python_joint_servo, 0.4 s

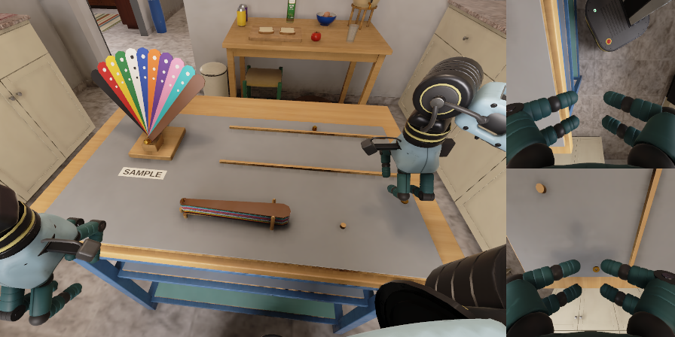R joints 98 110 -86 134 -88 106 -126, 274 -429 77, -7 -11 -99, 86 -50 0, 22, tips 19 -19 109, 19 19 109, -19 20 109, -19 -19 109. L joints 105 57 -93 133 -77 92 -135, 340 164 87, 0 0 -100, -86 51 0, 28, tips 19 22 109, 19 -22 108, -19 -22 109, -19 23 109. Torso joints 620. Head -24 48. Camera 124 -33 459, 62 -27 -74, -41 -91 0
right.servo_j([1.703, 1.921, -1.498, 2.345, -1.541, 1.848, -2.199])
right.gripper.move(0.022)
right.move_thumb(0.019, -0.019, 0.109)
right.move_index(0.019, 0.019, 0.109)
right.move_middle(-0.019, 0.020, 0.109)
right.move_ring(-0.019, -0.019, 0.109)
left.servo_j([1.831, 1.002, -1.615, 2.320, -1.348, 1.603, -2.355])
left.gripper.move(0.028)
left.move_thumb(0.019, 0.022, 0.109)
left.move_index(0.019, -0.022, 0.108)
left.move_middle(-0.019, -0.022, 0.109)
left.move_ring(-0.019, 0.023, 0.109)
torso.move(0.620)
head.move(-0.420, 0.830)

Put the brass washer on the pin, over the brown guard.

right.servo_j([1.541, 2.085, -1.528, 2.255, -1.681, 1.680, -2.451])
left.servo_j([1.831, 1.000, -1.616, 2.317, -1.349, 1.604, -2.356])
